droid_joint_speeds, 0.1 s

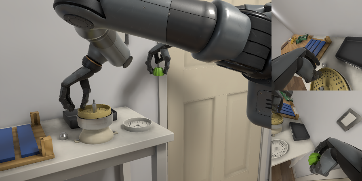R joints 95 56 -81 86 -90 56 -155, 619 -19 187, 0 0 -100, 88 48 0, 42, tips 17 18 124, 26 76 125, 6 76 124, -14 43 56. L joints 98 84 -108 116 65 -79 115, 590 354 116, 0 -1 -100, -52 -85 1, 17, tips 17 -30 123, 25 -64 125, 6 -63 125, -14 -64 121. Torso joints 615. Base. Camera -193 646 344, 81 -54 -22, -57 -82 -4

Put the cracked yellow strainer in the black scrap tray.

[0.00, -0.01, 0.00, -0.02, 0.00, 0.00, -0.01, 0.72, 0.000, 0.000, 0.000, 0.000, 0.000, 0.000, 0.000, 0.000, 0.000, 0.000, 0.000, 0.000, -0.08, -0.05, -0.02, -0.05, -0.06, 0.06, 0.05, 0.90, 0.000, 0.000, 0.000, -0.002, 0.027, 0.001, 0.000, 0.024, 0.001, 0.002, 0.023, 0.001, 0.000, 0.000, 0.000, 0.00]
